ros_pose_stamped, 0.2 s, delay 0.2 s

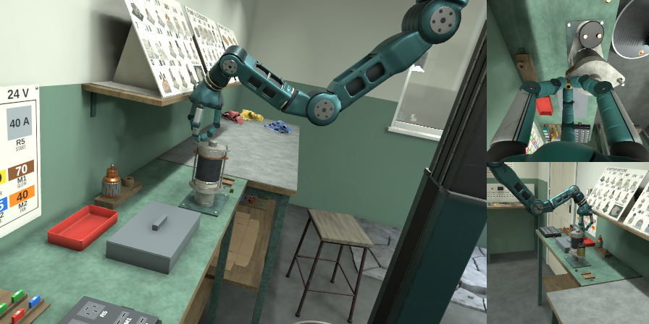R 614 112 219, 7 1 -100, -89 46 -6, 7, tips 0 -11 151, 11 6 152, -10 6 151. Base. Camera 273 985 462, 21 -93 -31, -95 -27 18
pose: {position: {x: 0.6137, y: 0.1124, z: 0.2193}, orientation: {x: -0.522, y: 0.852, z: -0.016, w: 0.031}}
gripper: {position: 0.0067}
thumb: {thumb_x: 0.0000, thumb_y: -0.0109, thumb_z: 0.1513}
index: {index_x: 0.0107, index_y: 0.0062, index_z: 0.1520}
middle: {middle_x: -0.0101, middle_y: 0.0058, middle_z: 0.1513}
base: {forward: 0.0000, left: 0.0000, turn_left: 0.000}

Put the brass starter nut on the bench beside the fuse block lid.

pose: {position: {x: 0.6131, y: 0.1118, z: 0.2212}, orientation: {x: -0.520, y: 0.854, z: -0.014, w: 0.032}}
gripper: {position: 0.0000}
thumb: {thumb_x: 0.0000, thumb_y: 0.0031, thumb_z: 0.1432}
index: {index_x: -0.0093, index_y: -0.0058, index_z: 0.1390}
middle: {middle_x: 0.0089, middle_y: -0.0052, middle_z: 0.1392}
base: {forward: -0.0001, left: 0.0000, turn_left: 0.000}
